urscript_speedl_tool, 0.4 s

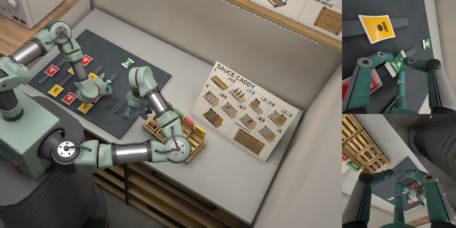R -24 1310 848, -5 100 4, -97 -6 23, 27, tips 0 -22 147, 18 11 146, -19 11 146. L -196 1537 1151, 20 67 72, 18 -74 64, 30, tips 0 18 142, 24 -8 145, -25 -7 145. Base. Camera 1575, 7 84 54, 100 -9 0

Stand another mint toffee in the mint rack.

speedl(in_tool([-0.116, -0.002, 0.059, -0.97, -0.57, -0.71]), a=5) # right
rq_move(203) # right
set_thumb([0.000, 0.000, 0.000]) # right
set_index([0.000, 0.000, 0.000]) # right
set_middle([0.000, 0.000, 0.000]) # right
speedl(in_tool([0.000, 0.000, 0.000, 0.00, 0.00, 0.00]), a=5) # left
rq_move(199) # left
set_thumb([0.000, 0.039, 0.020]) # left
set_index([0.057, -0.024, 0.033]) # left
set_middle([-0.058, -0.022, 0.032]) # left
set_base([0.000, 0.000, 0.000])
